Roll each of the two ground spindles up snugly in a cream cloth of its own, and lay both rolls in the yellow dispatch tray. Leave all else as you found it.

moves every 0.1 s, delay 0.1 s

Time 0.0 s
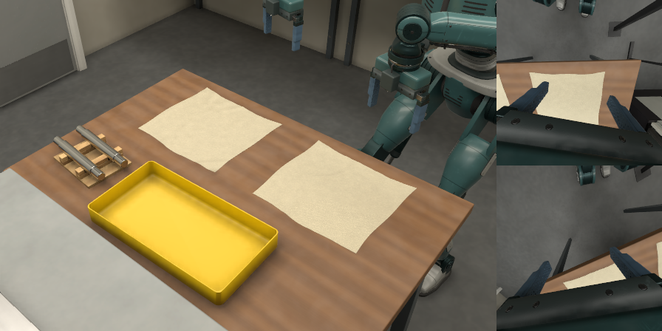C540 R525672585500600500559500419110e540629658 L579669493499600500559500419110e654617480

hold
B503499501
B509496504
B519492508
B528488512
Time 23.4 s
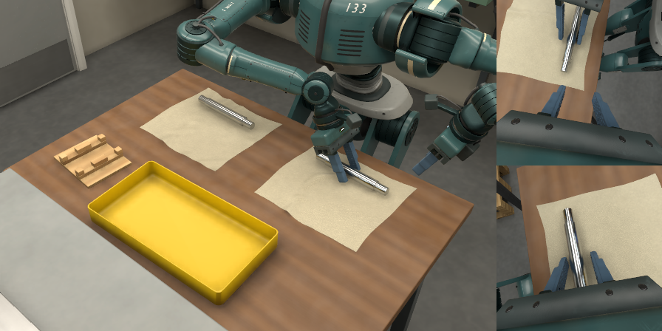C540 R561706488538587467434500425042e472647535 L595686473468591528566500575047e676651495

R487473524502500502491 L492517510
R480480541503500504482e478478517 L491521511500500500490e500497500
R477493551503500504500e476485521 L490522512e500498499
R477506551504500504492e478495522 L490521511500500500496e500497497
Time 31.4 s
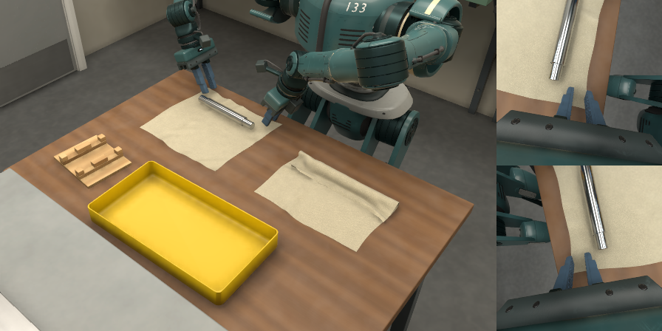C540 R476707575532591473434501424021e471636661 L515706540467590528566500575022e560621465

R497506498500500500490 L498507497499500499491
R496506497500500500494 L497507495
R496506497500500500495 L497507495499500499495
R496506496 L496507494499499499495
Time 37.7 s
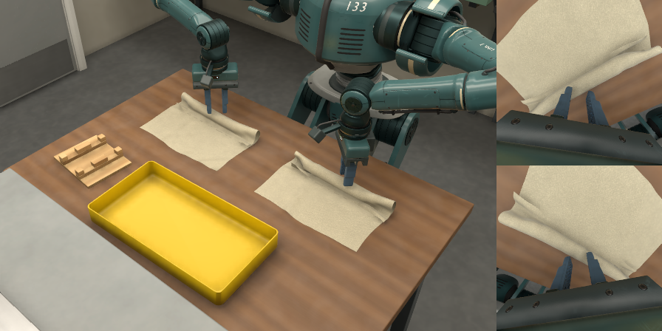C540 R481701544501600501400501494028e440639606 L555701478500600499493501600028e621621451

R480504478 L480504477
R481505479 L482505478
R483504481 L484504481
R487497486 L488497485
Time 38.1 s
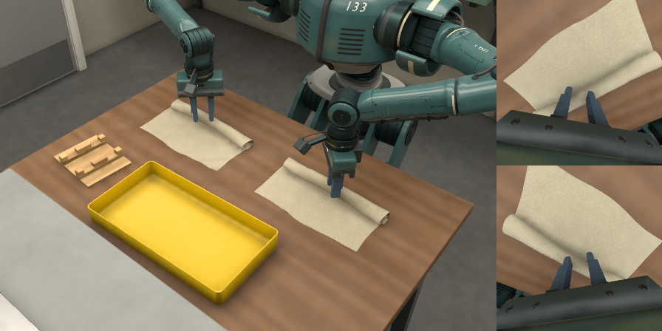C540 R473701534502600501400502494028e439639602 L547701469500600500493500600028e617622450

R492490492 L492490491e496492501
R505487506 L505487506
R518490519499500501503 L518490520499500501503
R521496523499501502500 L521497523
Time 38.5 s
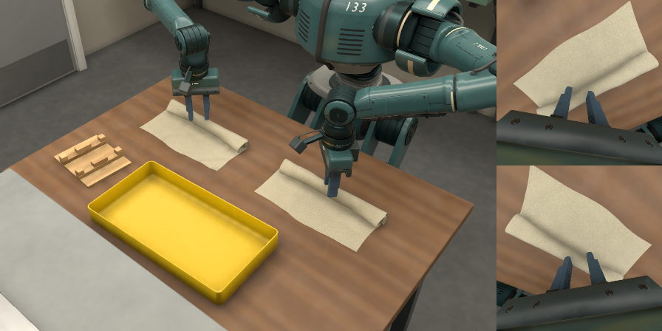C540 R474697536501600501400501494031e439638602 L548697470499600500493500600028e618620451

R517501519 L516501518500500500500
R509503510500500500500 L509503510
R503501503
hold
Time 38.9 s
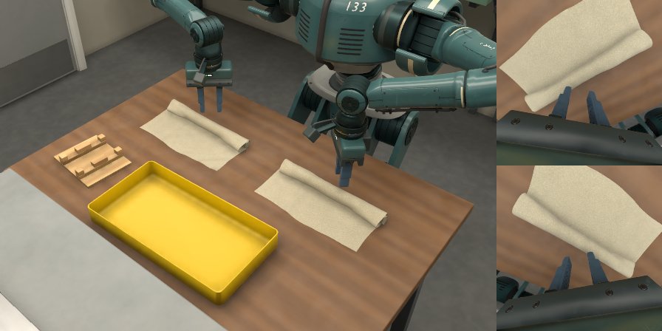C540 R479698541500600500400500494031e440638605 L553698475499600500493500600031e621620451

R500500500 L500500500
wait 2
R498509498 L498509498
R496517495e499503497 L496517495500501500500
R494514493 L494513493
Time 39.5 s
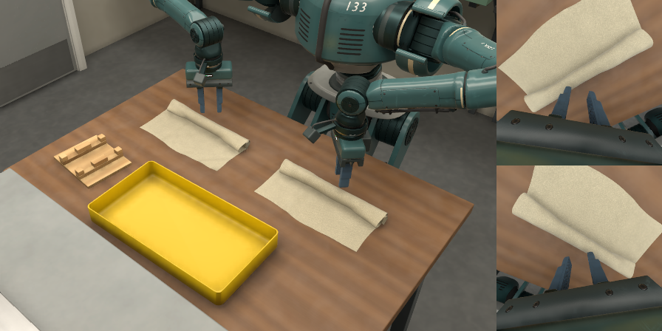C540 R479699540500600500400500494031e440639605 L553699475499600500493500600031e620621451

R492504491 L492505491
R488504488 L488505487e490499499
R485504483 L485505484
R484504482 L484505483
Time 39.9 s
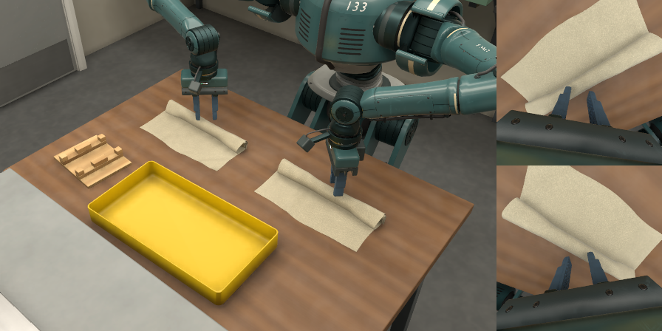C540 R475701536499600500400499494031e439639602 L549701470499600499494501600031e617621450

R484504482 L484505482
R484504482500500499497 L484505481
R483505482500500500500 L484505482
R484505484 L486505483
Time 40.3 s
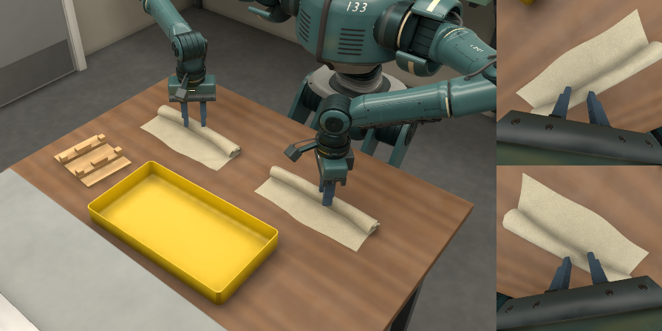C540 R468701529501600500400500494030e439639598 L542701463499600500494500600031e612622450

R486504486 L487504485
R488497488 L489497487
R492490492 L493490492
R506487507 L506487507e508491502
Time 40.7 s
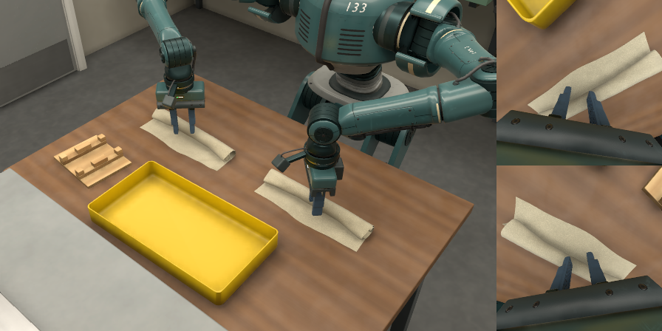C540 R462701522501600500400501494028e439639594 L536701456500600500494500600031e608623449

R519490522500500501503 L519490522e517490503
R522496525500500500500 L522496525
R518502520 L518501520
R510503511 L510503511
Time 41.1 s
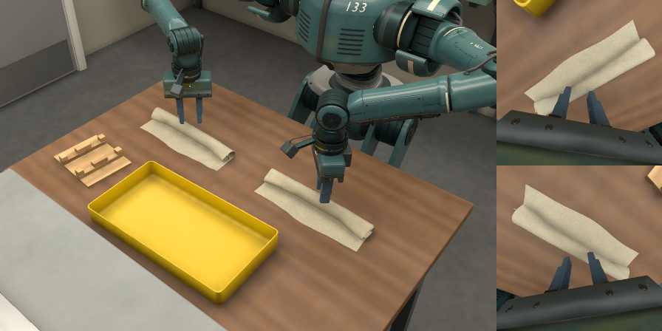C540 R468697529500600500400500494031e439637598 L542697463499600500494500600031e613620450

hold
R501500500
L500500500
hold
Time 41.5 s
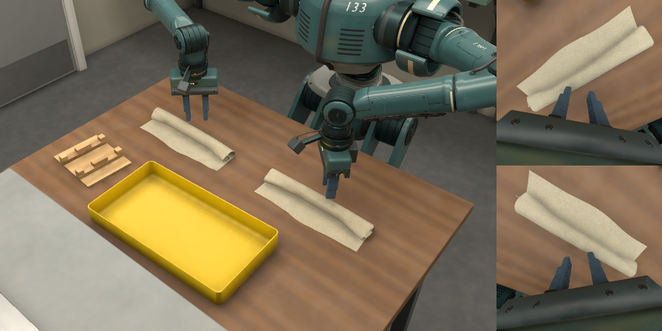C540 R471697532500600500400500494031e439638600 L545698466499600500494500600031e615620451

hold
R498510498e500499498 L500509499
R495517495e499503496 L499517499
R493513493 L496514496
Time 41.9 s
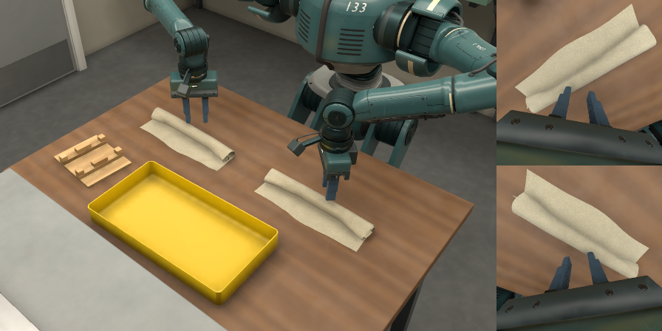C540 R470700531500600500400500494031e439638599 L545700466499600500494500600031e615620450

R492505491 L493505492
R489505488 L490505488
R485505484 L486505484
R483505482 L484505482
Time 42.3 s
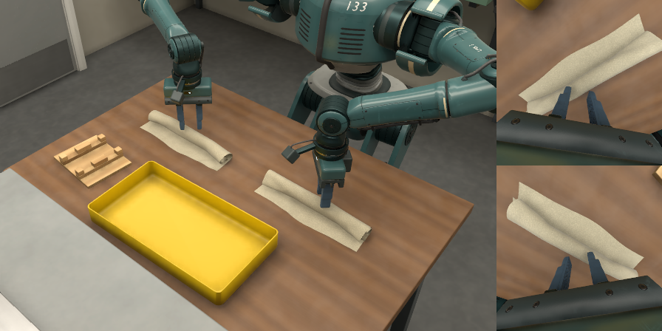C540 R466701526500600500400500494031e439638597 L541701462499600499494501600031e612621450

R483505481 L484505481
R483506482500500500497 L484505481
R484506483 L484506481
R484506484 L485506483
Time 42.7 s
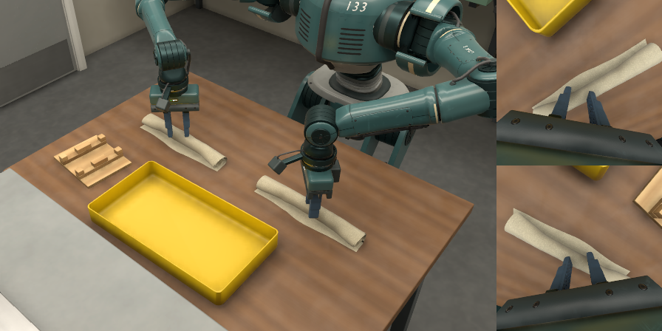C540 R459701518500600499400500494029e440639591 L534701454499600500494500600031e606623449

R485504486 L487504485e486499501
R488498488 L489497487e490497501
R492491493 L493490492e495496501
R506487507500500501503 L506487507
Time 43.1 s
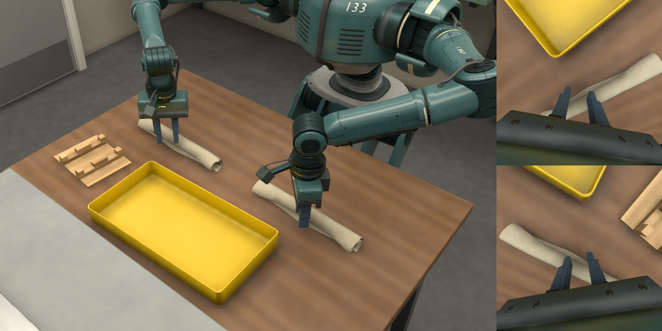C540 R454700512501600500400501494028e440639586 L529700448500600500494500600031e601623449

R520490522 L519490522
R522496525e498496519 L523496525
R518501520e499496514 L518502520
R510503511 L510503511
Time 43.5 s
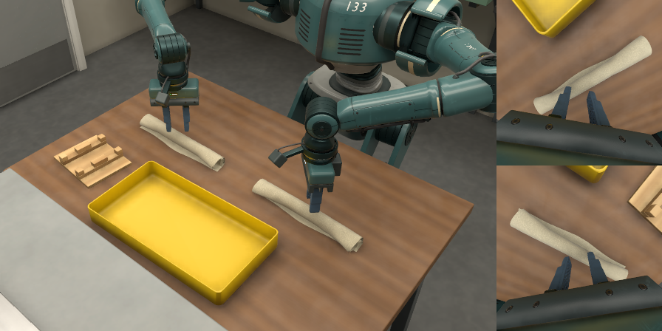C540 R461697520499600500400499494031e440637592 L536697456499600500494500600031e607620450

R504501504500500499500
R500500500
hold
hold
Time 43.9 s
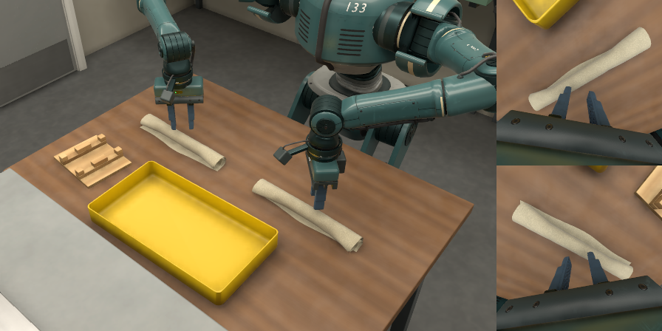C540 R462697522500600500400500494031e439637594 L537697458499600500494500600031e609620450

hold
R503505503 L500506501
R506510505 L500512502
R504511504 L500513501
R500510500 L499510499
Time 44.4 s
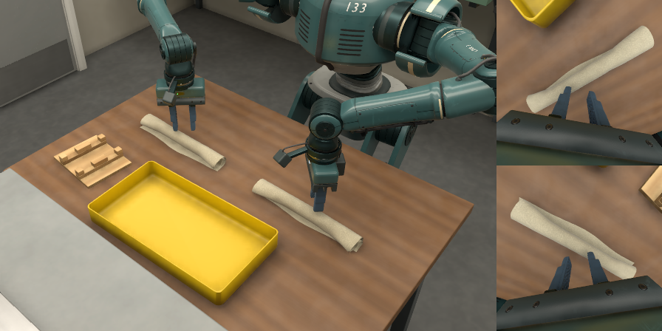C540 R464700523500600500400500494031e439638594 L538700458500600500494500600031e609622450

R496507495 L497507496
R492505491 L494506493
R486505485 L490506488
R483505480 L487507485
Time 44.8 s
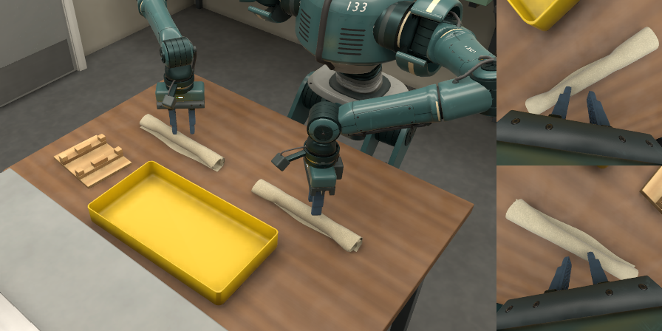C540 R462701522500600499400499494031e439638593 L536701456499600499494501600031e607622449

R481505479 L486507483e484501500
R481505479500500500497 L486506484e485502500
R483506482500500500500 L488506486
R486505486 L490506488
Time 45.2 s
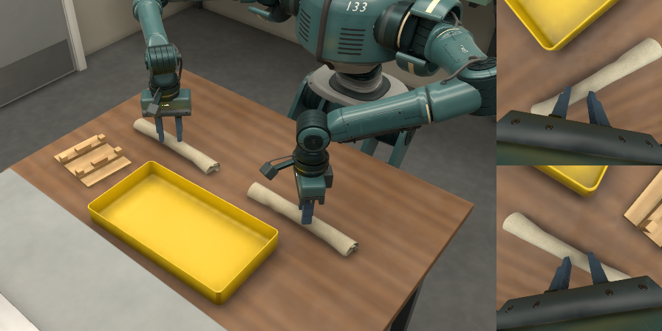C540 R455701513501600499400500494030e440639587 L530701450499600499494501600031e602622449

R490499491 L493499492
R494491495500499501507 L496492495500501500505
R499487501497492499500 L500487498501508504500
R502487506493485497507 L505488501502515507505
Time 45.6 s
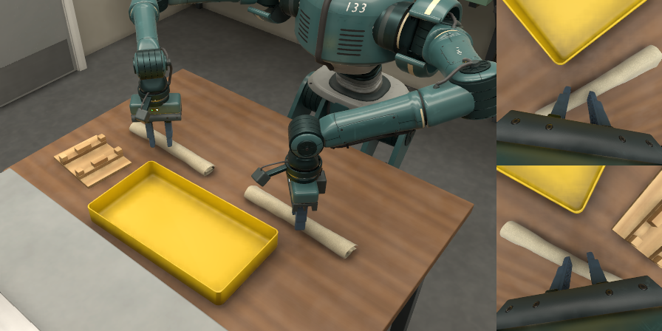C540 R451699509501600500400501494034e441638583 L527700446499600500495500600036e599623450

R503493507490480496500 L505494502503520510500
R503499505490478495506 L503499502504522511506
R503502504490477495500 L502502502504523511500
R503502504490477495506 L502501502504523511505
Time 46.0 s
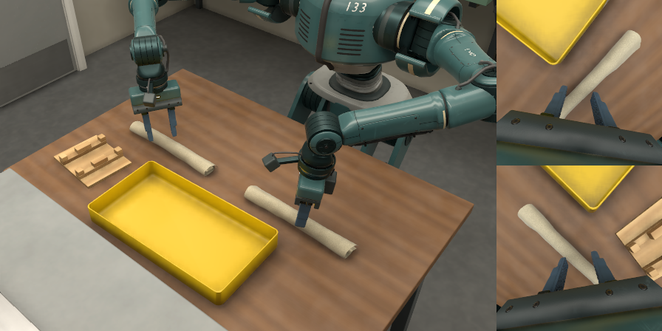C540 R452696511508599488406504466047e439639592 L529697447487599506522497597047e609625449

R504501505489477495500 L503501503504523511500
R504501505489477495503 L503501503504522511504
R503501504491480495500 L502501503504519510500e512506501
R502501503493485496500 L501500502503515508500
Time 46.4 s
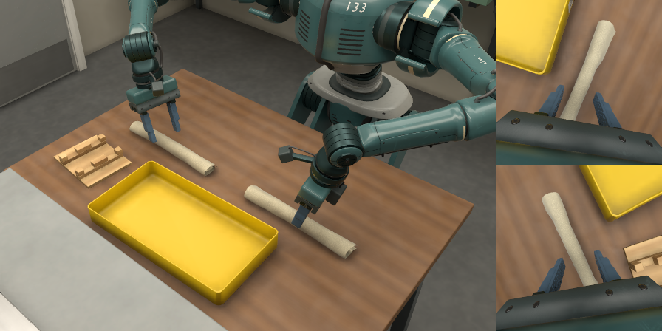C540 R453696513521595478424502435056e439642601 L530697448475595518554498584056e617631449

R501501501496492498500 L501500501501509504500
hold
R500500500
hold
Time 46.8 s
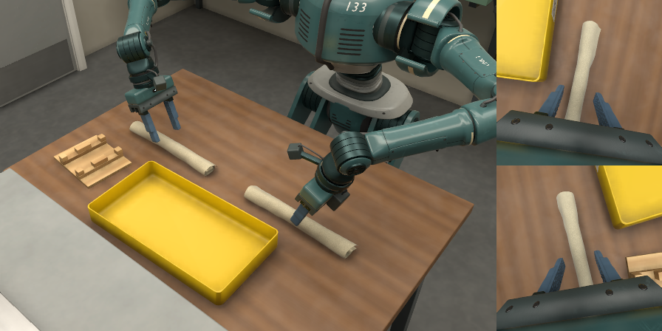C540 R454697514528593475434500425056e440644603 L530697448472593525566500575056e618632449

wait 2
R504510498500499500500 L497510502
R507520496 L493520504
R507523495 L493523505
R506519495e500503493 L494518505
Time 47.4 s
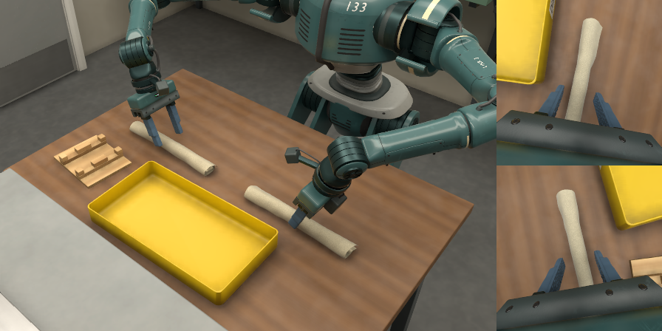C540 R456701513529593475434500425056e440645602 L529701449472593525566500575056e616633449

R504511497 L497510503
R501503499
L500500500
R500500501500500500460 L500500500500500501460
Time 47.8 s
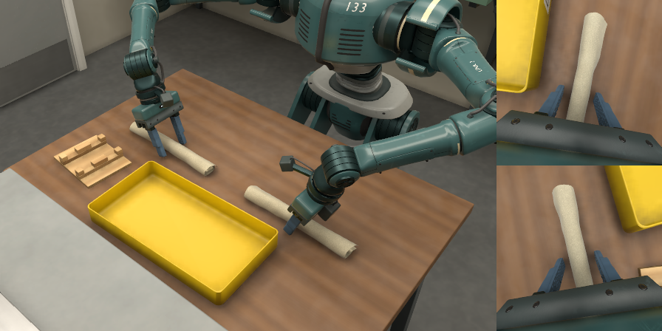C540 R457706512528593475434500425056e440646600 L527706451472593525566500575056e615635448

R500500500500500500460 L500500500500500500460
R500500500500500500460 L500500500500500500460
R500500500500500500460 L499500500500500500460
R500500500500500500464 L500500500500500500466
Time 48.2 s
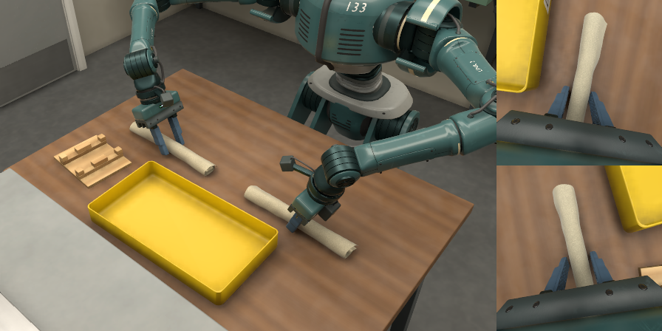C540 R457706512528593475434500425036e440646600 L527706451472593525566500575034e615635448

hold
hold
hold
L500487500
L498473499
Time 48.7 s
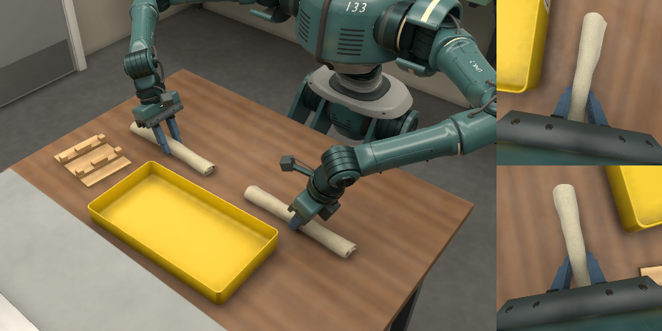C540 R457706512528593475434500425027e440646600 L527706451472593525566500575028e615635448

L487457498499499501500
L475451496498499502500
L458464493497499503500
L445485491497498503500e452491501
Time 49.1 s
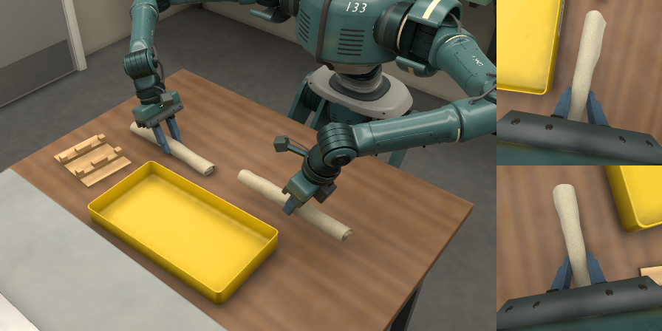C540 R457706512528593475434500425027e440646600 L522691450471593523566502576028e612630448

L438496490497498503500
L437497490496498504500
L438498490495498504500
L439499490496498504500
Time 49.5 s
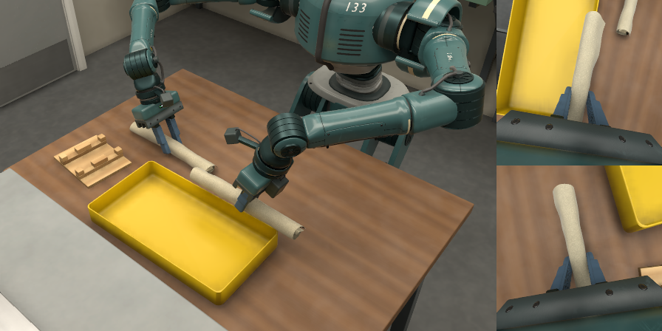C540 R457706512529593475434500425027e440646600 L497688446466592518563508577028e589629450

L443499491496499504500
L449500491496499503500
L462503492497498503500
L477510495
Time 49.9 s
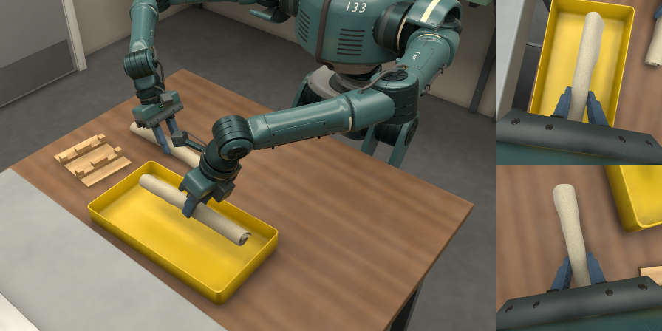C540 R457706512528593475434500425027e440646600 L472689442462592512561515577028e564633460

L491510496
L497504499
hold
hold
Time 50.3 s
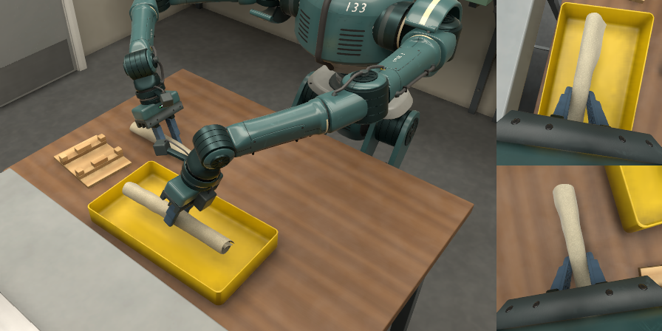C540 R457706512529593475434500425027e440646600 L465693441460591510560517578028e556637466

L501497499
hold
hold
L501497499
hold
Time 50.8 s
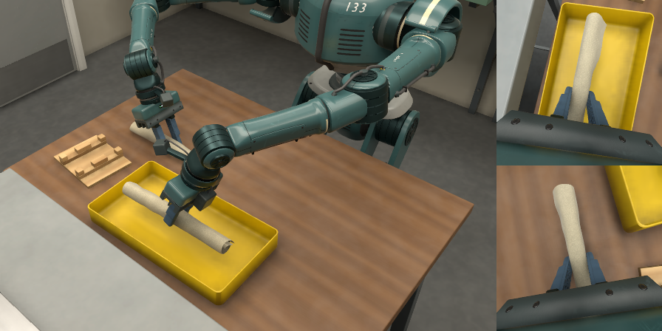C540 R457706512529593475434500425027e440646600 L465693441461591510560517578028e556637466

hold
hold
R500490500 L500506500
R499479499 L499516499
R499465497 L500521500
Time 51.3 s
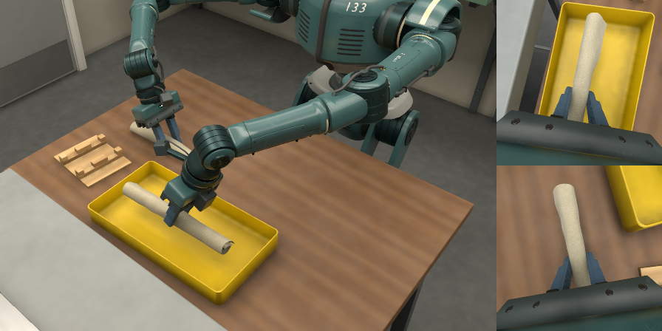C540 R457705512529593476434501425027e440646600 L465694440460591510560517578028e556638466

R498458498 L502520502
R499463498 L503516503
R499475499 L502513503500500501516
R500487500 L501506502
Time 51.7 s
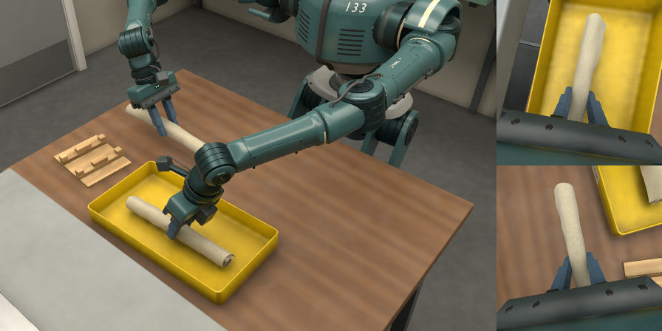C540 R456691511528593475434500425027e439641600 L466703441461591510560517578028e555643466

hold
hold
hold
hold
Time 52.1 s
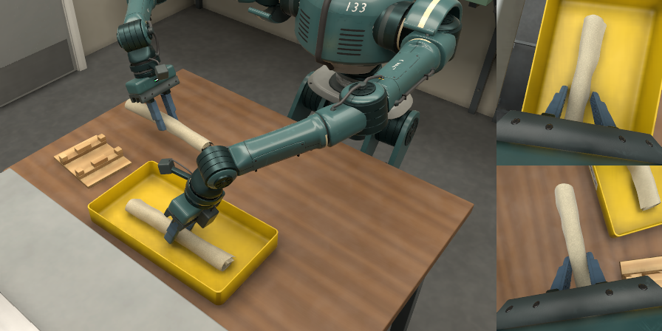C540 R456688511528593475434500425027e439640600 L466705441460591510560518578044e556644465

hold
R500498500
hold
L500501501
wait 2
L502489501
L504475500
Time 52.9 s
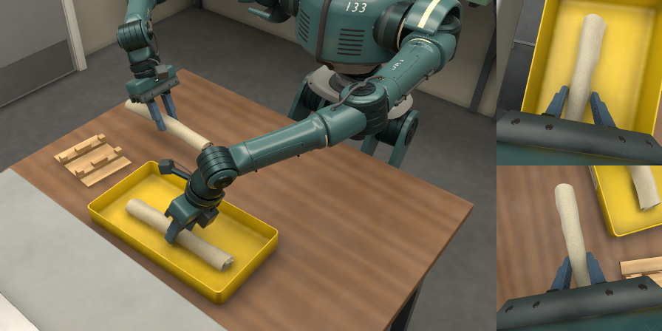C540 R456688511528593475434500425027e439640600 L466705441460591510560517578044e556644465

L510459496500499499500
R501498498 L518453494501499499500
R504498487 L533461489503497498500
R508498472500499500500 L548475483505496497500e544479478
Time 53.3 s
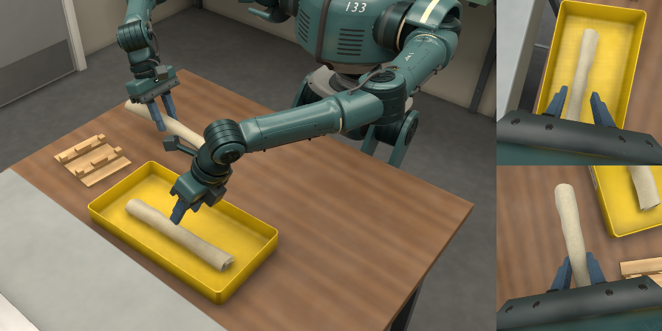C540 R457688509528593475434500425027e439640597 L474686439461592511558515580044e566632458

R512497455500498500500 L556485480506495496500
R514498444500498500500 L557490480506495496500
R516498439 L555492481506495496500
R516498438500499500500 L552492483506496496500
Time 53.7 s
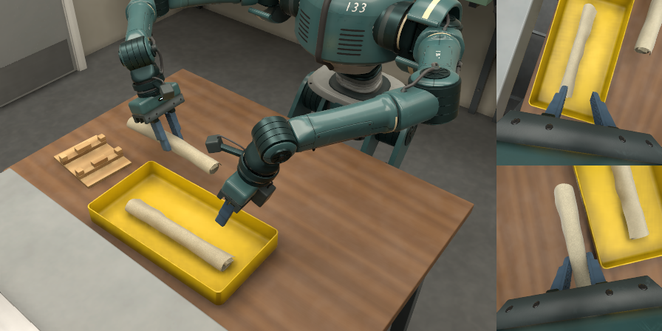C540 R462688489529593476436501423027e441641581 L495681431464592515554507584044e582628452

R516497438499498501500 L540493487505497497500
R516499439499498501500 L527495491503498498500
R515507445 L513498496
R512517455500499500500 L504500499
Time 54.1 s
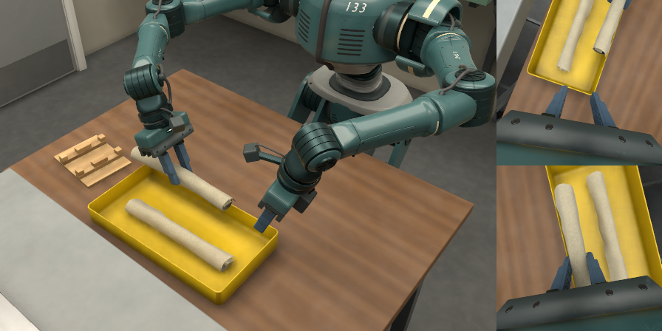C540 R469689462529593477438500422027e453641553 L510678426467593518550500587044e596627449

R507527475
R503532493499500500500 L500500500
R500528503
R501520505500500500516
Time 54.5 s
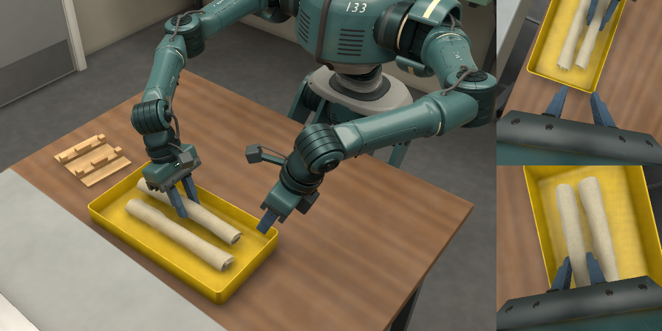C540 R472701453529593477439500421027e466646540 L511678426467593519550500587044e596627449

R502509503
R501503502 L500500500500499500500
hold
hold
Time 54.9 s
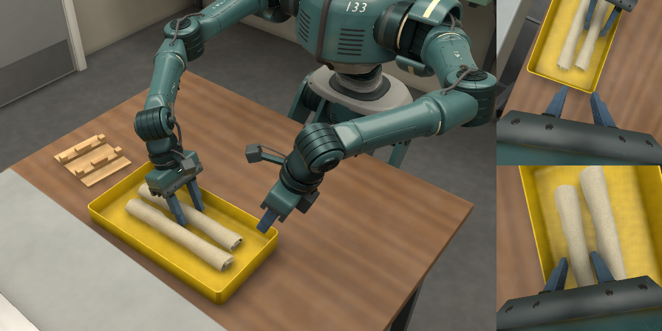C540 R473705454529593477439500421043e465649541 L511678426467593518549500587044e596627449

hold
hold
R499488501
R498474503
R497460507500501500500
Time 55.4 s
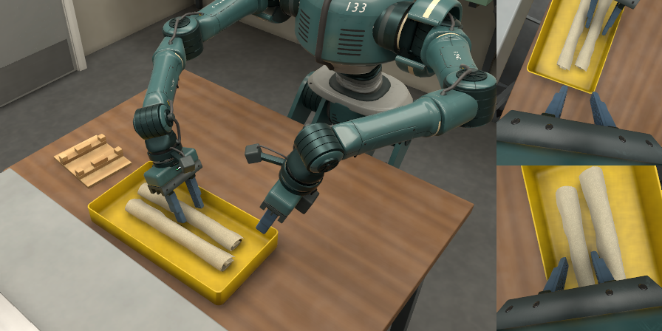C540 R473701454529593477439500421043e464648542 L511678426467593518549500587044e596627449

R496453514500503499500e482474516
R496459528500506499500
R497472543500508500500
R497481551500509500500
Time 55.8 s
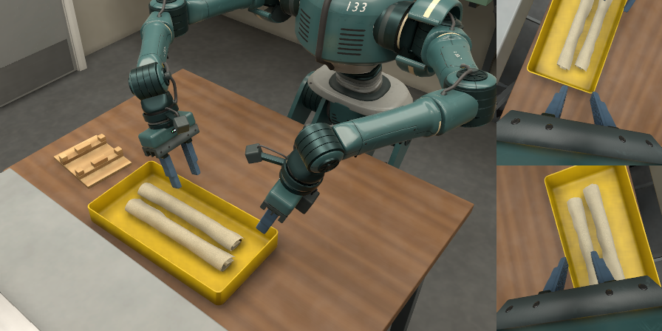C540 R471684464528593475434500425043e456638550 L511678426467593519549500587044e596627449

R498485551500510499500
R499490540500508499500
R499494527501505499500
R499497514501503500500
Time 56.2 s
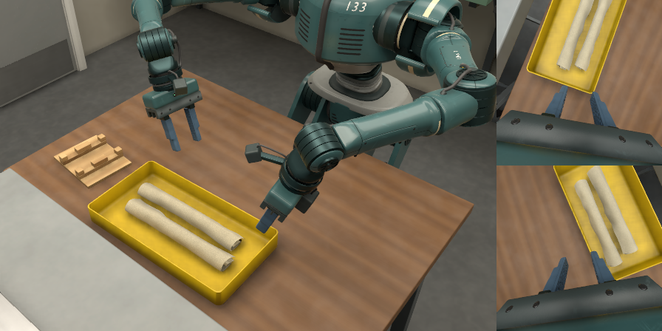C540 R470678483524592471425499434043e444635571 L511678426467593518549500587044e596627449

R500499504501501500500
R500501500
hold
hold
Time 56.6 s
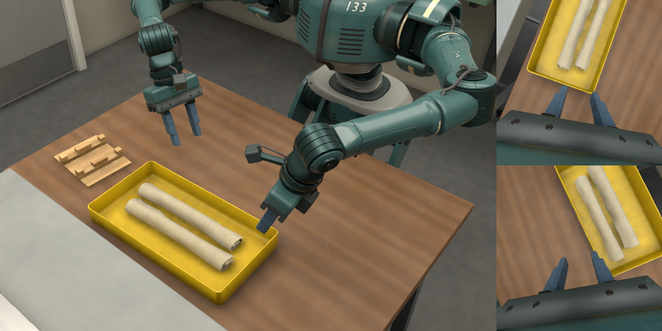C540 R470678485524593471424500436043e443634574 L511678426467593518549500587044e596627449

hold
hold
hold
hold
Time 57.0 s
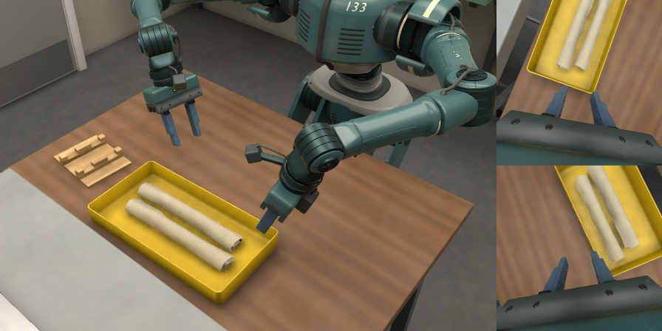C540 R470678485524593472424500435043e443634574 L511678426467593518549500587044e596627449

hold
hold
hold
hold
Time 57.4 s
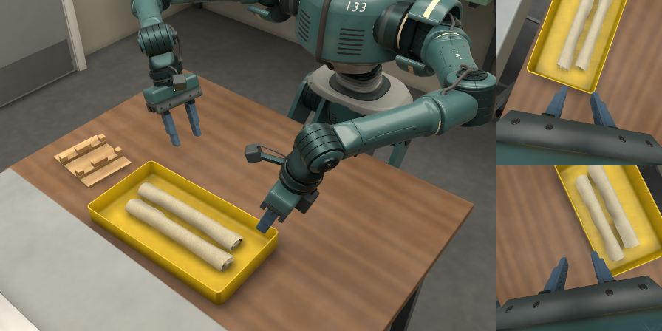C540 R470678485524593472424500435043e443634574 L511678426467593518549500587044e596627449

done
